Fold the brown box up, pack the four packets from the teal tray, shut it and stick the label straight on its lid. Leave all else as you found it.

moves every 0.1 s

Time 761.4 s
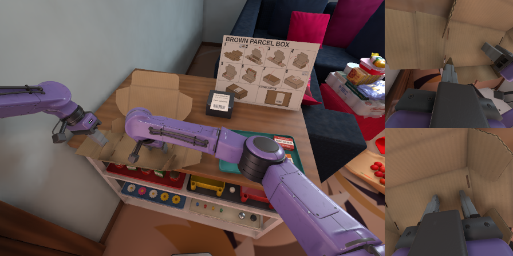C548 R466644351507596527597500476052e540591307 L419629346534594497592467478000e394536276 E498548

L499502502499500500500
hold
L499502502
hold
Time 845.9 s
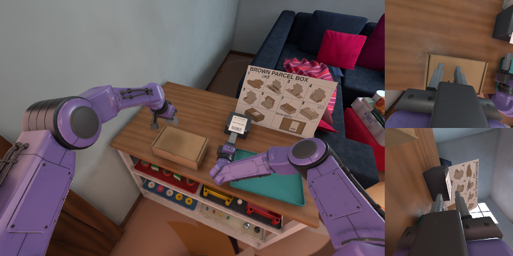C548 R549663382539507592503400506031e575594307 L477647390525593527591487459030e443557303 E498548

hold
hold
hold
hold
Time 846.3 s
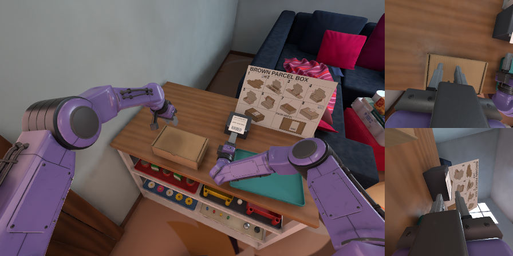C548 R549663382539507592503400506031e575594307 L477647390525593528590487459030e443557303 E498548

R507501511
R514502522500499500493
R518501531e491495503
R515501529
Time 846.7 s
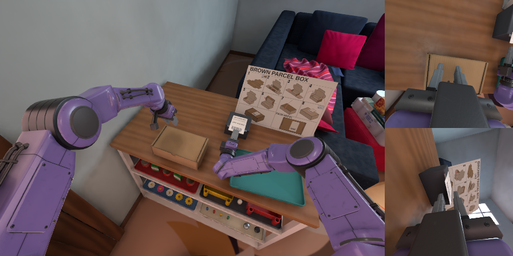C548 R554663390538507592503400506024e574593308 L477647390525593528590487459030e443557303 E498548

R509500520
hold
hold
R500499500500500500476
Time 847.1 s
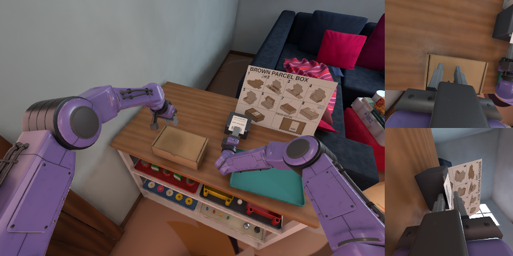C548 R555663393538507592503400506023e572593308 L477647390525593528590487459030e443557303 E498548

hold
R500500500
hold
hold
